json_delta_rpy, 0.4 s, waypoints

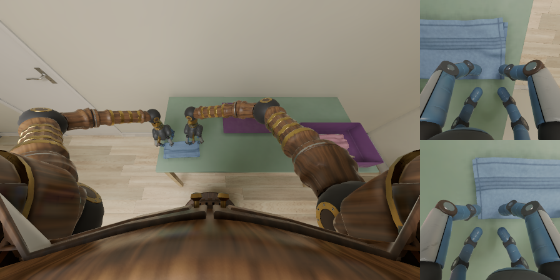R 596 116 854, -8 2 -100, 65 76 -3, 54, tips 0 -37 179, 37 0 179, 0 36 179, -37 0 179. L 580 322 852, -7 -3 -100, -75 66 4, 54, tips 0 37 179, 36 0 179, 0 -37 179, -37 0 179. Base. Head 0 62. Camera 103 3 1786, 46 0 -89, 0 -100 0

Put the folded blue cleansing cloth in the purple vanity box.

{"right": {"position": {"x": -2.0, "y": 2.2, "z": -30.2}, "rotation": {"roll": -0.6, "pitch": -0.4, "yaw": 0.0}, "thumb": {"thumb_x": 0.0, "thumb_y": 0.4, "thumb_z": 0.0}, "index": {"index_x": 0.6, "index_y": 0.0, "index_z": 0.0}, "middle": {"middle_x": 0.0, "middle_y": 0.1, "middle_z": 0.0}, "ring": {"ring_x": 0.2, "ring_y": 0.0, "ring_z": 0.0}}, "left": {"position": {"x": -1.4, "y": 0.8, "z": -29.3}, "rotation": {"roll": 0.6, "pitch": 0.0, "yaw": 0.0}, "thumb": {"thumb_x": 0.0, "thumb_y": 0.2, "thumb_z": 0.0}, "index": {"index_x": -0.6, "index_y": 0.0, "index_z": 0.0}, "middle": {"middle_x": 0.0, "middle_y": -0.6, "middle_z": 0.0}, "ring": {"ring_x": 0.6, "ring_y": 0.0, "ring_z": 0.0}}, "base": {"forward": 0.0, "left": -0.2, "turn_left": 0.0}, "head": {"pan": 0.1, "tilt": 0.0}}
